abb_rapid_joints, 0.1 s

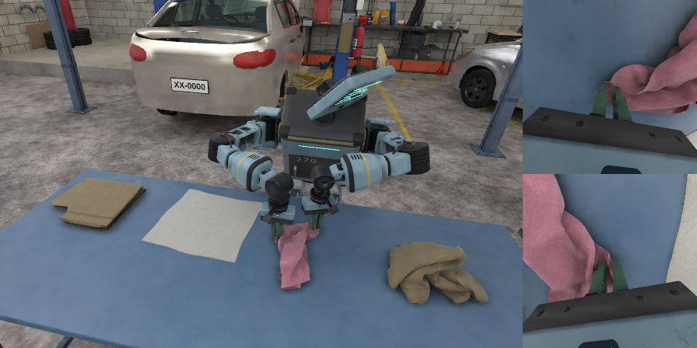R joints 132 24 -98 85 -82 86 60, 574 -107 834, 0 1 -100, 0 -100 -1, 11. L joints 141 15 -107 97 105 -76 100, 492 23 834, 0 -1 -100, 38 -92 0, 12. Torso joints 286. Base. Camera 1420 2 1588, -84 -17 -51, -21 98 2
T_ROB_R: MoveAbsJ [132.4,24.0,-98.0,85.0,-82.2,85.7,60.1], vmax, fine, tool0;
T_ROB_R: g_MoveTo 10.8;
T_ROB_L: MoveAbsJ [141.0,15.2,-106.5,97.0,104.9,-76.2,100.3], vmax, fine, tool0;
T_ROB_L: g_MoveTo 11.6;
Set_torso [286.2];
Set_base [0.0,0.0,0.0];

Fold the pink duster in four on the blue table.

T_ROB_R: MoveAbsJ [132.1,23.7,-98.1,84.6,-82.1,85.8,59.8], vmax, fine, tool0;
T_ROB_R: g_MoveTo 5.8;
T_ROB_L: MoveAbsJ [140.7,14.8,-106.6,96.3,105.3,-76.6,99.9], vmax, fine, tool0;
T_ROB_L: g_MoveTo 5.6;
